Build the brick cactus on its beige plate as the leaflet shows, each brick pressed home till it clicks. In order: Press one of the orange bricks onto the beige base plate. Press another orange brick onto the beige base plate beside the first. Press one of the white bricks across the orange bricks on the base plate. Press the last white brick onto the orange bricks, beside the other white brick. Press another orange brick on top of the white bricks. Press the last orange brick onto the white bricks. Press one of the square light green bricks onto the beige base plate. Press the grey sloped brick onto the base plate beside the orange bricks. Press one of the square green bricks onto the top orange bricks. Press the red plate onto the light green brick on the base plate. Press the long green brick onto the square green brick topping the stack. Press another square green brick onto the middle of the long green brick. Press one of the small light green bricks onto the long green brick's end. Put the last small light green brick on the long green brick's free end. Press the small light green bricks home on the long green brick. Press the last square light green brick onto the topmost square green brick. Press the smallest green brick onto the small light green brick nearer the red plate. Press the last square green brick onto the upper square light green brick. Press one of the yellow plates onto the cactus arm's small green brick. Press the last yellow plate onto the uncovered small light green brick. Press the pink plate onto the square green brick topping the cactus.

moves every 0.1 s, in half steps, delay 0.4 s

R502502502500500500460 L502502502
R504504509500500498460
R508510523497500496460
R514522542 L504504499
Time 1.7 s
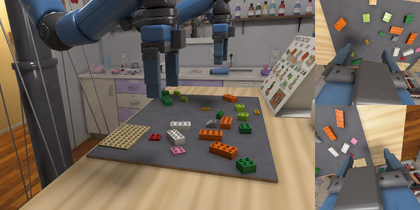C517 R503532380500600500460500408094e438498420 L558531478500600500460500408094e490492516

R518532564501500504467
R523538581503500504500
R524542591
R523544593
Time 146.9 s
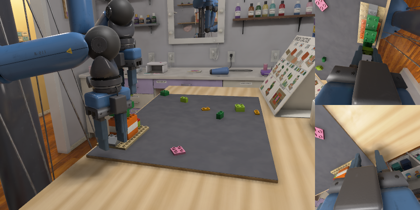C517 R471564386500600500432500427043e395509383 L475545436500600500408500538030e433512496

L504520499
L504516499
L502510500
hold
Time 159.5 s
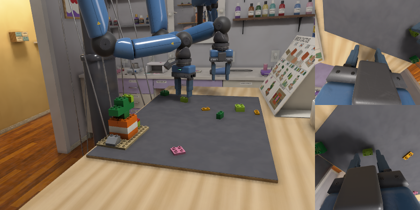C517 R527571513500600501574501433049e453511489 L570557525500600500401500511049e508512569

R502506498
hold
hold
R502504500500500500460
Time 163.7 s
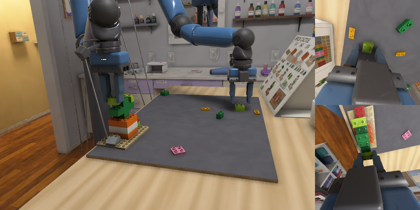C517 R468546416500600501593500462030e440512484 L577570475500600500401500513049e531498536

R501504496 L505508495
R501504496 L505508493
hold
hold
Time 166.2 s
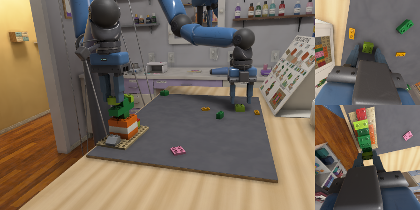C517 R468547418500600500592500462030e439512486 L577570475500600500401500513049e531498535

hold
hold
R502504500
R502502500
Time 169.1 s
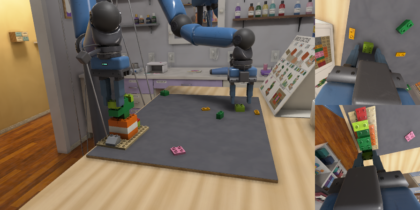C517 R468549418499600500592501462030e439512486 L577570475500600500401500513049e531498535

hold
R502508500 L502510498
R502512500 L502516500
R504514499 L502528498
R504514499 L504536497
L505530495
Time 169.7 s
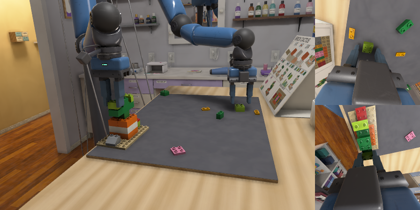C517 R468549418499600500592501462030e439512486 L577570475500600500401500513049e531498535

L505520495
R502510500
R502508500
R504506499
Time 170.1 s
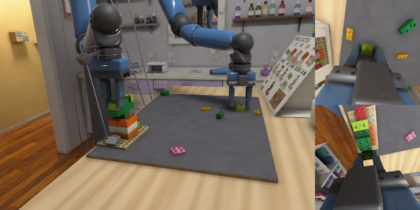C517 R468550418499600500592501462030e439512486 L576574476500600500401500513049e531498535

hold
hold
hold
hold
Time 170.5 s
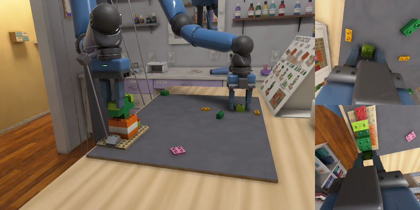C517 R468550418499600500592501462030e439512486 L576576475500600500401500513049e532498535

R504510499
R504512499
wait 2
R504510499
R504506499
hold
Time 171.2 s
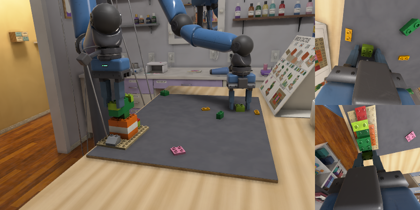C517 R468550418499600500592501462030e439512486 L576576476500600500401500513049e532498535

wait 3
R504508499
R504512499
R504516501
hold
L505508493
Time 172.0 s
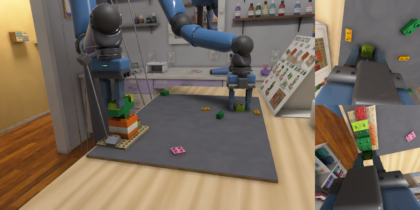C517 R468550418499600500592501462030e439512486 L576576475500600500401500513049e532498535

R504512499
R504508499
R504506501
hold
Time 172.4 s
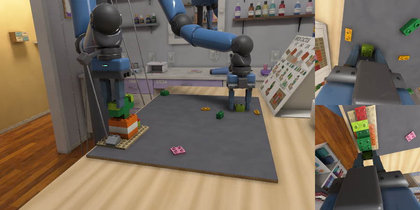C517 R468550418499600500592501462030e439512486 L576576476500600500401500513049e532498535

hold
hold
R502508500
R502514500
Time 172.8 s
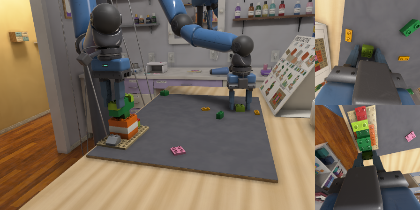C517 R468550418499600500592501462030e439512486 L576576475500600500401500513049e532498534

R502520500
R502522500
R504520501
R505510503
R505502505
R503498504 L506506497500500502500
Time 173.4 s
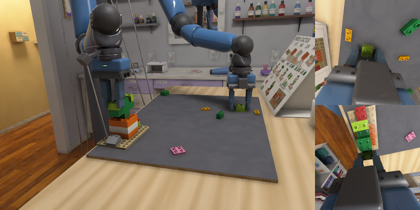C517 R468550418499600500592501462030e439512486 L576576476500600500401500513049e532497534

hold
hold
hold
hold
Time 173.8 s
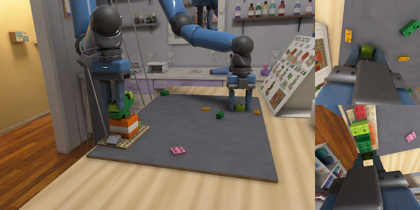C517 R468551418499600500592501462030e439512487 L576576475500600500401500513049e532498534

hold
hold
R501504496
hold
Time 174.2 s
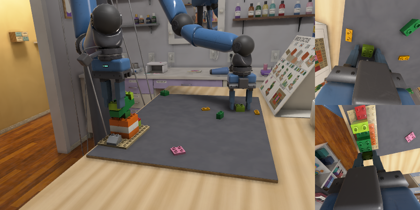C517 R468550418499600500592501462030e439512487 L576576475500600500401500513049e532497534

hold
R502504498
hold
R502506500
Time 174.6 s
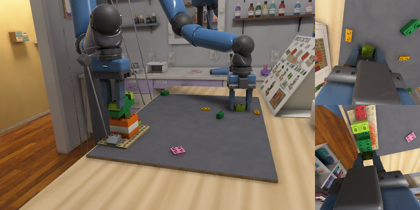C517 R468551418499600500592501462030e439512487 L576576475500600500401500513049e532497534

R503510504
R503516506
R503522504
R503524504
R503524504
R505516505
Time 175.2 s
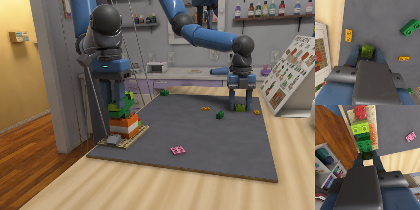C517 R468551418499600500592501462030e439512487 L576576475500600500401500513049e532497534

R505502507
R505496505
R502496502
hold
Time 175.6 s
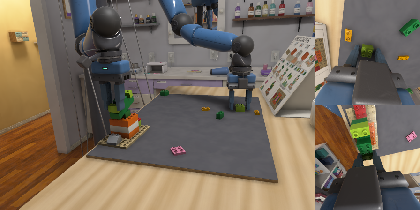C517 R468552418500600499592500462031e439512487 L576576475500600500401500513049e532497534

hold
hold
hold
R502502498
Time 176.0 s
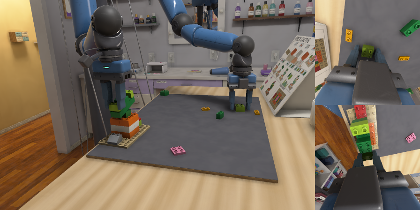C517 R468551419499600500592501462030e439512487 L577576475500600500401500512049e532497534

R504500499
R504498499
R502498500
R502500500
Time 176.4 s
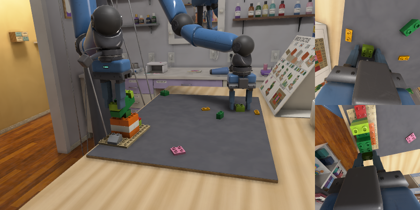C517 R468551419499600500592501462030e439512487 L576576475500600500401500513049e532497534

R502500500
R502500500
hold
hold
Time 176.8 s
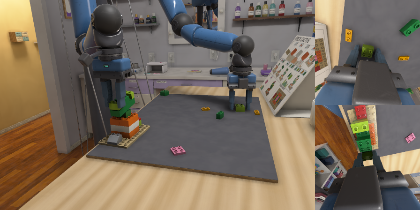C517 R468550419499600500592501462030e439512487 L576576475500600500401500513049e532497534

hold
hold
hold
R504502497
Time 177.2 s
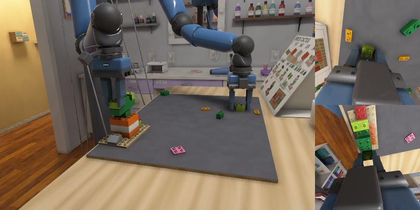C517 R468550419499600500592501462030e439512487 L576576475500600500401500513049e532497534

R504502499
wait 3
R502502500500500500540
R502502500500500500540
R502504498502500500540
R502504498502500500540
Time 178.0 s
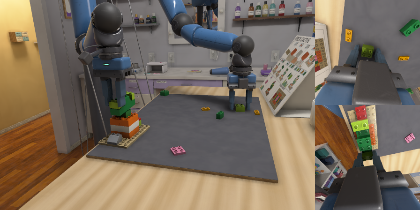C517 R468550420499600500592501462030e439512487 L576576475500600500401500513049e532497534

R502502500500500500540
R504502499500500500529
hold
R502504498
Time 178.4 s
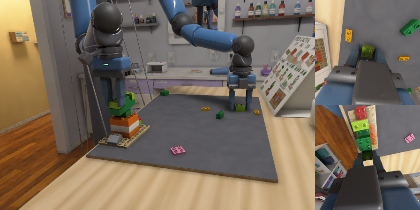C517 R468550420499600501592501462036e439512487 L576576475500600500401500513049e532497534

R502498498500500498500
R502486498497500496500
R502478500497508496500
R505476503499520496500
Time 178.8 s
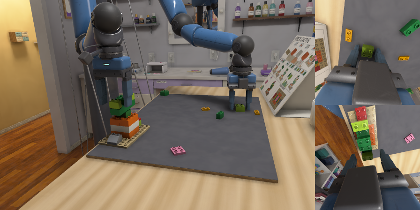C517 R469550420500600501592501462072e439512487 L576576475500600500401500513049e532497534

R505482507500534498500
R506492509500544498500
R506500509502550500500
R508502509502552500500
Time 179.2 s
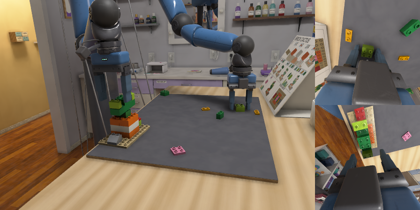C517 R469546420502600499591498458072e439512488 L576576475500600500401500513049e532497534

R508502509502550500500
R506502511502550500500
R506502511502552500500
R508502511502552500500
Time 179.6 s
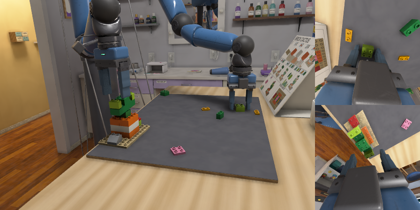C517 R470543422503600498567497426072e438512489 L576576475500600500401500513049e532497534

R508504511502550500500
R506504509502550500500
R505504507502550498500
R505504507502548498500
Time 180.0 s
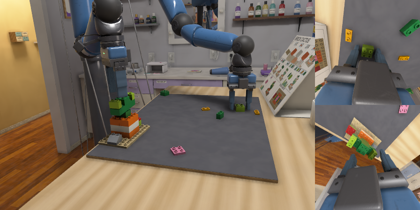C517 R470543425503600498539498408072e437512490 L576576475500600500401500513049e532497534

R505504505502554500500
R505504505502564500500
R505506503502554500500
R502504502502526500500
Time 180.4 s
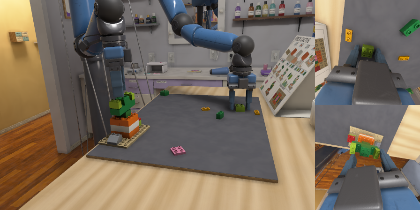C517 R471543427503600499497499400072e436512492 L576576475500600500401500513049e532497534

R502504500
R502504498500500500500
hold
hold
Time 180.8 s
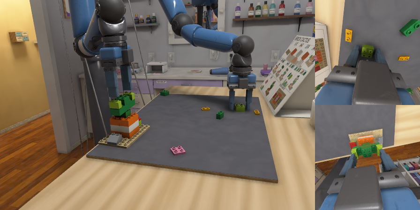C517 R472543428503600499463500407072e435512493 L576576475500600500401500513049e532497534

R504508499503500504500
R504512499503500506500
R504512497
R504512499502500502500
R504510499
R504510499
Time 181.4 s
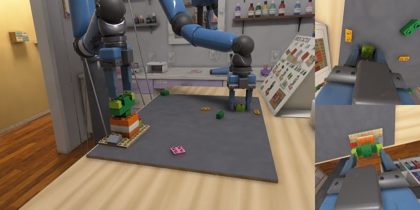C517 R472544429501600500462500408072e436512492 L576576475500600500401500513049e532497534

R504514499
R502518500
R502520500
R502520500
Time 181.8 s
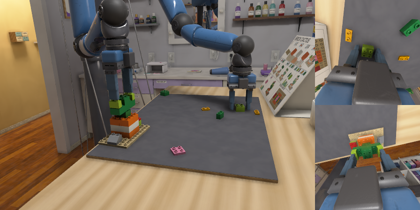C517 R472545429500600501462501408072e436512492 L576576475500600500401500513049e532497534

R502522498
R502524498
hold
hold
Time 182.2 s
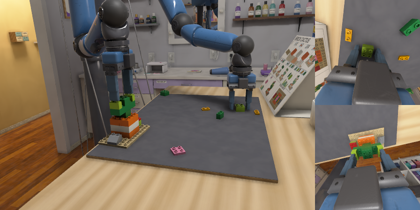C517 R472546429500600500462500408072e435512492 L576576476500600500401500513049e532497534

R502520498
R502512498
R502506498
R502500498
R502492498
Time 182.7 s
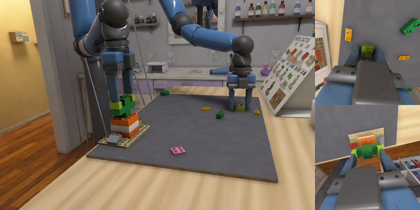C517 R472546429500600500462500408072e435512492 L576576476500600500401500513049e532497534

R502490500498500498500
R504494499
hold
hold
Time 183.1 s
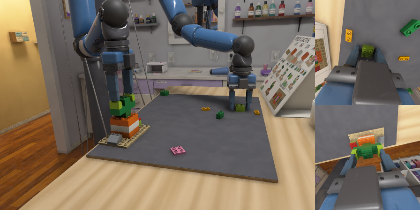C517 R472546429500600501462501408072e436512492 L576576475500600500401500513049e532497534

hold
hold
hold
R502504500500500500478 L504506497500500500460
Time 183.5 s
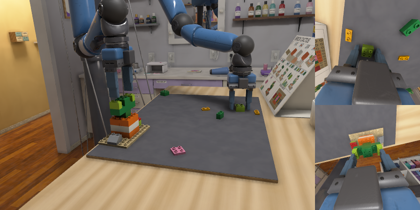C517 R472544429501600499462500408072e436512492 L576576475500600500401500513049e532497534

L504506497500500500460
L503506495500500500460
R502504498
L503506495500500500460
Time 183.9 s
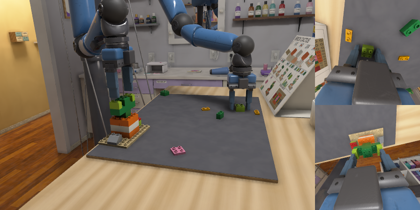C517 R472544429501600500462500408072e435512492 L576576475500600500401500513049e532497534

hold
R510502500500500498500 L504500501
R523498504495502497500 L502488510
R543500513 L499474527500498500500
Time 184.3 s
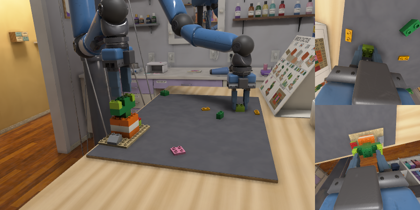C517 R472544429501600499462500408050e435512492 L576576475500600500401500512030e532497534

R563506521500504500500 L496464547500494500500
R580514526502506502500 L495464564502490502500
R588522529505508503500 L494472570502490502500
R593528530505508503500 L496484560500492500500
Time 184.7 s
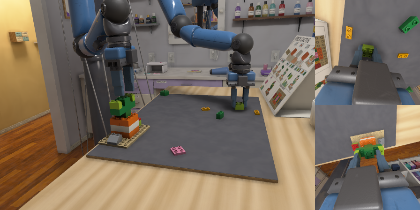C517 R477544430502600497461498408050e435512492 L576572478500600500401500512030e530500538

R594532528502508502500 L497496541500494500500
R592534528502508500500 L500502520502496502500
R592536528502508498500 L501504506
R592536528502508498500
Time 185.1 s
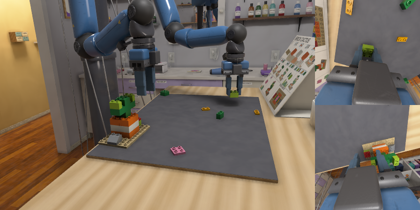C517 R495547437500600499456499410050e440512485 L574565493500600499400500505030e523506550

R592538528500508500500
R592538528500508500500
R593540530500508498500
R593540530502508498500
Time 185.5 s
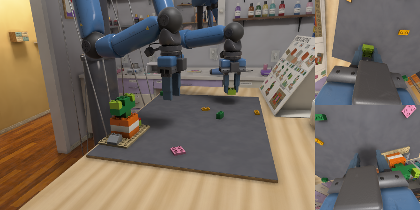C517 R515554444500600500451500413050e449511480 L573564496499600500400499504030e522507552

R592540528502508498500
R588538525500508498500
R579536522500506500500
R562530519500504500500
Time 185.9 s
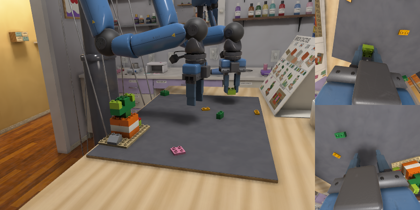C517 R535562451499600500446500416050e463509477 L574564496499600500400499504030e522507552

R543520513500504498500
R525512506
R512508500
hold
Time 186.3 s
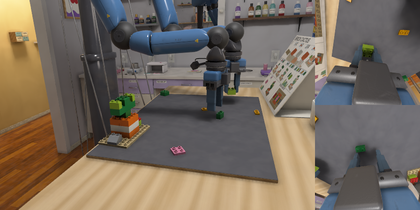C517 R551569457499600500442499419050e477503475 L574564496499600500400499504030e522507552

hold
hold
hold
hold
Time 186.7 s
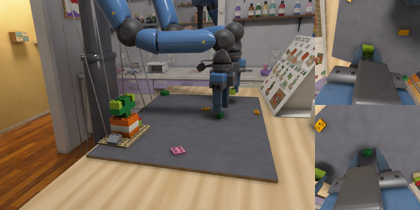C517 R554570458500600500441500419050e480502475 L573564496499600500400499504030e522507552

hold
R506506497 L502504500
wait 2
R504506499
hold
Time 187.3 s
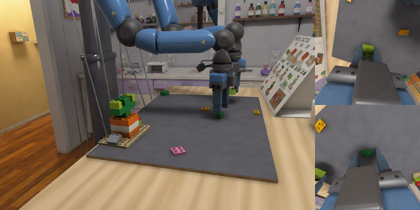C517 R554570458500600500441500419050e479502475 L574564496499600500400499504030e522507552

hold
R502508500
R502514502
R502526502502502500500
R504534499
R504528497
R506518497
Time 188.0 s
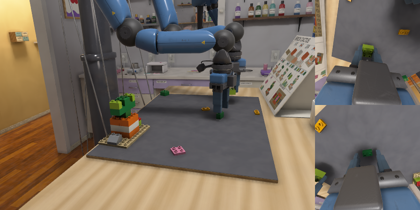C517 R554571458500600500441500419050e480502475 L573564496499600500400499504030e522507552

R504512499
R504508499
hold
hold
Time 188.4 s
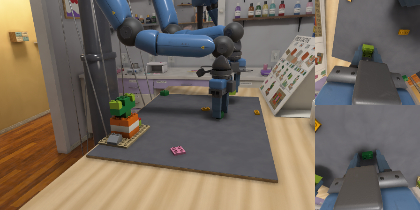C517 R553575458500600500440500420050e480502475 L573564496499600500400499504030e522507552

R504504497500500500460
R504506497500500500460
R504506499500500502460
hold
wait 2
